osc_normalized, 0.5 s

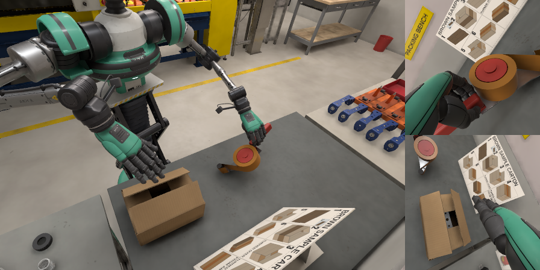R 407 -269 323, -19 -9 -98, 89 41 -21, 29, tips 55 104 74, 27 143 97, 4 153 102, -18 145 98, -39 122 86. L 533 245 120, 32 14 -94, -85 47 -22, 16, tips 16 -38 123, 21 -72 125, 4 -68 125, -12 -64 121, -28 -66 109. Base. Camera 784 -418 796, -45 55 -70, 73 68 7

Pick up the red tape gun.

[0.000, 0.000, 0.000, 0.000, 0.000, 0.000, 0.40, 0.000, 0.000, 0.000, 0.000, 0.000, 0.000, 0.000, 0.000, 0.000, 0.000, 0.000, 0.000, 0.000, 0.000, 0.000, 0.000, -0.002, 0.224, 0.397, -0.393, -0.184, 0.97, 0.000, 0.000, 0.000, 0.000, 0.000, 0.000, 0.000, 0.000, 0.000, 0.000, 0.000, 0.000, 0.000, 0.000, 0.000, 0.000, 0.000, 0.000]
